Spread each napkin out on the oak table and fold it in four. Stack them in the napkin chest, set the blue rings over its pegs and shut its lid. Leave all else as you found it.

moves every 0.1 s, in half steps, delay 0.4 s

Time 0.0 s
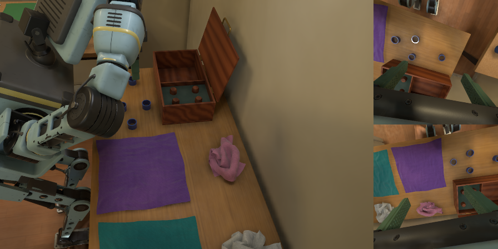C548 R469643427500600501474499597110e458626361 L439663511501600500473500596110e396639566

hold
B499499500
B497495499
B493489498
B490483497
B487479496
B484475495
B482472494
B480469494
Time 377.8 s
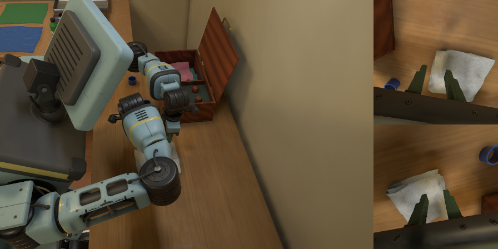C548 R475727418508599508486493599032e496667341 L498728430489599506515508401037e463680491

R510484412 L503500474500498496500
R512486412496500502500e500490414 L503502468500494494500
R514486411e494488410 L500502462500494494500
R514486413498498502500e488492409 L494502458500494492500
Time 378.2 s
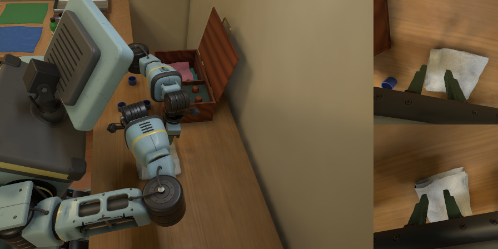C548 R476723399501600502485498599032e499667326 L499727426490599506515508401037e465680488

R516486413 L492506454500494492500e515496471
R520484413 L492506450502494492500
R526482417 L490506448
R530484421 L488512445
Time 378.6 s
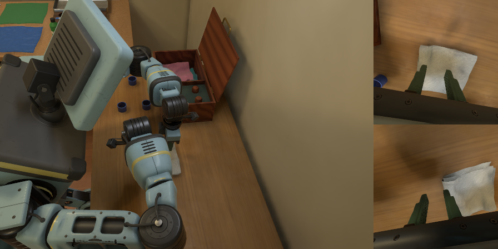C548 R478720380500600501484499599032e498665305 L499727418495600506519507402037e468680483

R535482430 L488512445
R535482440 L486514449
R532484451 L488512457
R526488465 L489508467
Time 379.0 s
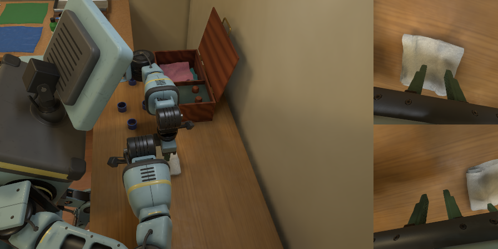C548 R483717361500600501484499599032e491665285 L496729406498600507522508403037e472680474

R513494483 L495506484
R504500496
hold
R500500500 L500500500
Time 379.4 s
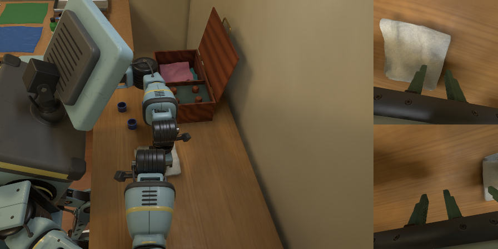C548 R490713350500600501484499599032e485667273 L494731396498600507522508403037e474682466

hold
L500508500
L500520502
L500530504
L500536502e498512506
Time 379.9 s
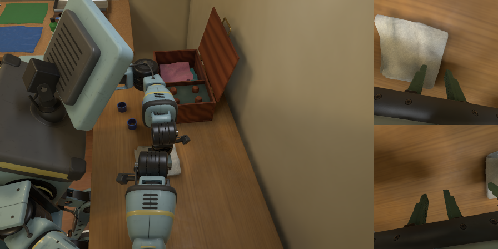C548 R491713349500600500484500599032e485667273 L494732396498600507522507403037e474682465

L500540502
L500538502500500498500
L500530502
L500520502
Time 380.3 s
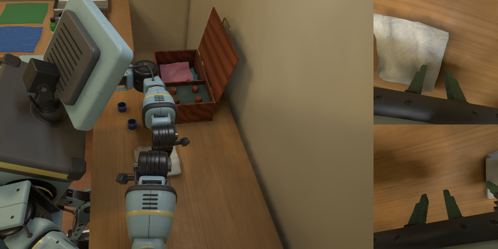C548 R491713349500600500484500599032e485667273 L494738396498600507522507403037e474685466

L500510500
hold
hold
L498504506500500502463
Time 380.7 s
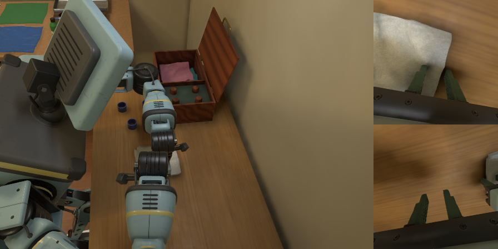C548 R491713349500600500484500599032e485667273 L494744397499600507522507403037e474688466

L498504510
L497504514
L497502516
L497504514
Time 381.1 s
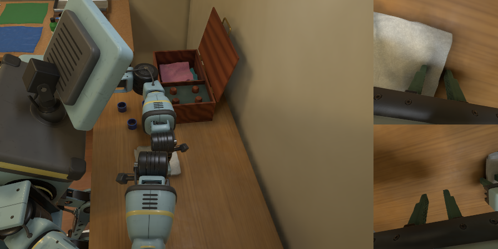C548 R490713349500600500484500599032e485667273 L494745397499600506522507403038e474688467

L498506510
L498506506
hold
hold
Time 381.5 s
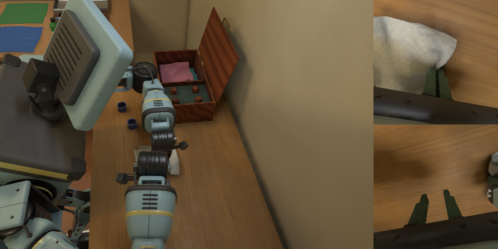C548 R490713349500600500484500599032e485667273 L493744399498600507522507403004e473688469

L498488506500500500500
L498472508
L500456510
L499442512
L497436514
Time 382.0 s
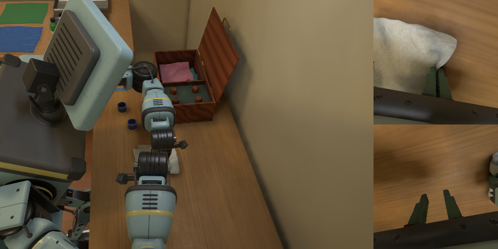C548 R490713349500600500484500599032e485667273 L493743400499600507522507403003e473688470

L497436518500498500500e495460516
L499432520498496500500
L499430520496494500500
L499430522494494498500
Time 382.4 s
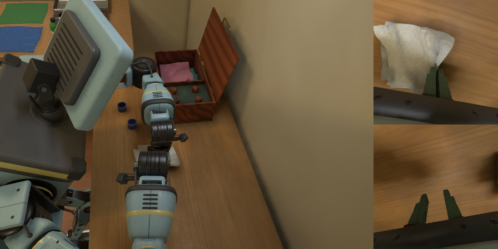C548 R491713349500600500484500599032e485667273 L492734402499600507522507403003e472682473

L499434522494494498500e483450527
L499438522496494500500e481442527
L501444522496492500500e481456523
L503454522496482500500
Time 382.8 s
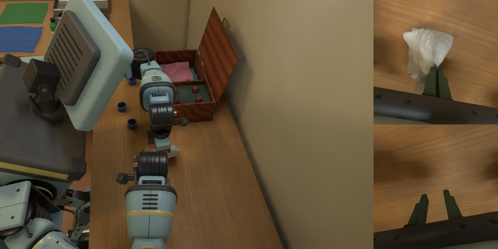C548 R491713349500600500484500599032e485667273 L492716407500600503526503403003e470674478

L505460522498474500500
L505464522500470500500
L505468520502470500500
L507470520502470500500
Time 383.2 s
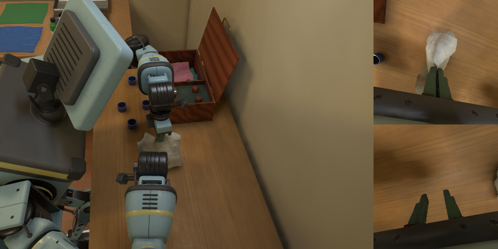C548 R490713349500600500484500599032e485667273 L492705412500600500531500405003e466664483

L507472522500470500500e483468511
L507472522500470500500e477456513
L509472522500470500500e481468511
L509476520500470500500e488480507
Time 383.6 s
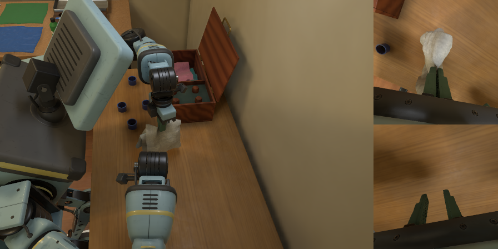C548 R490713349500600500484500599032e485667273 L493697416500600500552500415003e464661485

L507478520502470500500
L507476522502468500500
L507478522500470500500
L507478522500470500500
